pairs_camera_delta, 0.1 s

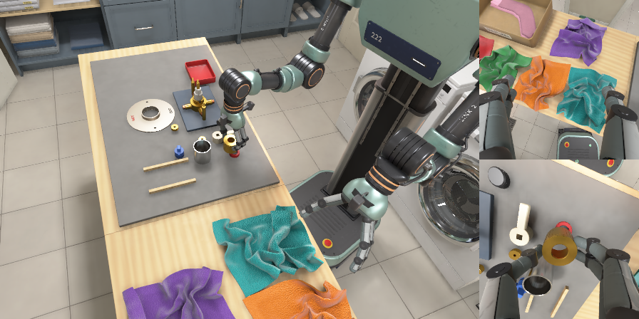R -29 -64 1139, -7 62 78, 68 60 -42, 41, tips 0 -30 145, 12 29 146, -12 29 146. L 193 165 726, -51 77 38, -62 -64 46, 126, tips 0 75 145, 12 -74 147, -12 -74 147. Base. Camera 933, 7 -62 -78

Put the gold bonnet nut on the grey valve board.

R: position x=-7 y=+37 z=-22 rotation rx=-1.2 ry=+8.5 rz=+10.5 grip=-14 thumb thumb_x=+0 thumb_y=+28 thumb_z=-11 index index_x=+0 index_y=-21 index_z=-7 middle middle_x=+0 middle_y=-21 middle_z=-7 | L: position x=+0 y=+0 z=+0 | base forward=+0 left=+0 turn_left=+0.0
